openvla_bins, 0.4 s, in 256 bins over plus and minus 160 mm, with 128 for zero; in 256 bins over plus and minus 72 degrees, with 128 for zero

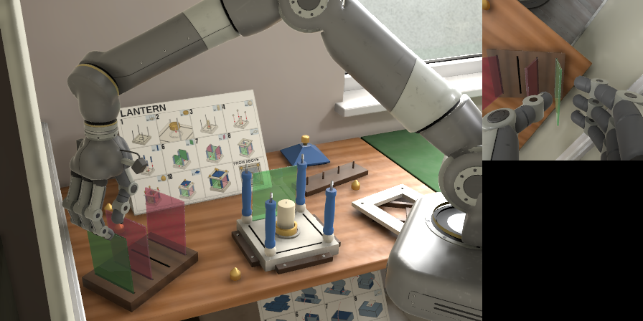R -262 115 1135, -3 92 39, -57 30 -76, 31, tips 0 -28 176, 30 26 178, 0 26 178, -30 26 178. Base. Camera 793, -1 -90 -44

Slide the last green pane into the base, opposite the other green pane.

128 141 137 128 128 128 33 128 133 128 128 123 128 128 123 128 128 124 128 128 128 128
